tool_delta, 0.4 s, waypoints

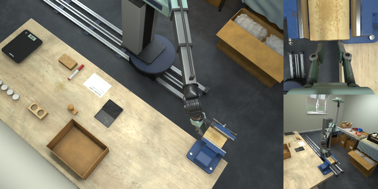R 414 1454 432, 39 87 -31, -61 0 -79, 30. Camera 2418, 5 91 40, 100 -5 0

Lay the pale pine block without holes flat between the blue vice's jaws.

R512500507500501500500
